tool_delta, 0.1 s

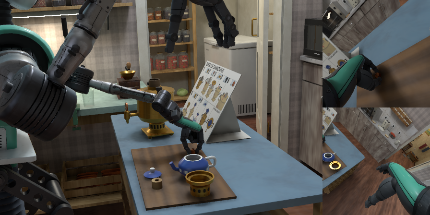R 65 79 752, 0 100 0, 91 -1 42, 96, tips 15 -12 123, 21 106 124, 4 106 125, -13 107 122, -28 104 102. L 87 524 1326, 0 100 1, -97 0 -26, 5, tips 16 -32 123, 16 -62 124, 6 -44 70, -10 -41 62, -21 -40 56. Base. Camera 546, -1 26 97, 100 5 0

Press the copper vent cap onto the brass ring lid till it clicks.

R500500500 L499499500500500500505t499504501i499496501m500500498r500499498l501499499 B500500500
